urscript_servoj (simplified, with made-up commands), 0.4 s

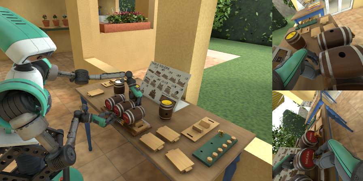R joints 31 11 -76 99 -55 -91 -167, 478 43 63, 93 36 1, 35 -87 -34, 4, tips 15 34 124, 24 51 126, 6 55 125, -10 42 56, -22 42 51. L joints 73 19 -48 49 79 -77 -32, 637 102 67, -26 -7 -96, -58 81 9, 16, tips 15 -31 124, 24 -62 126, 6 -62 125, -10 -40 66, -21 -39 60. Torso joints 205. Base. Camera 270 -895 712, 32 84 -44, 94 -35 2
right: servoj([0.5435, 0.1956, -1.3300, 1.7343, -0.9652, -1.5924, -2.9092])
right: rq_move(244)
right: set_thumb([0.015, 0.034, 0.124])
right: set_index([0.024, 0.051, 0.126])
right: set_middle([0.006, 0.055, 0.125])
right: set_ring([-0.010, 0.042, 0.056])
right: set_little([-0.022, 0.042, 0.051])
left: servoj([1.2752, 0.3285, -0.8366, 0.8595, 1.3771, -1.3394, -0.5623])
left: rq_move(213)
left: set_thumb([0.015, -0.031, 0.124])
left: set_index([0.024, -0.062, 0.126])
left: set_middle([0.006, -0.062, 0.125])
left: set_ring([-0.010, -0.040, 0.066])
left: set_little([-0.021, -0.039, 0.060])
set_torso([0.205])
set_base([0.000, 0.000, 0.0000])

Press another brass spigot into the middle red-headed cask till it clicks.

right: servoj([0.5524, 0.1864, -1.3276, 1.7192, -0.9635, -1.5884, -2.9141])
right: rq_move(255)
right: set_thumb([0.018, 0.044, 0.121])
right: set_index([0.023, 0.050, 0.125])
right: set_middle([0.006, 0.053, 0.124])
right: set_little([-0.022, 0.042, 0.052])
left: servoj([1.2753, 0.3282, -0.8365, 0.8587, 1.3773, -1.3394, -0.5627])
left: set_index([0.024, -0.062, 0.125])
set_base([0.000, 0.000, -0.0002])
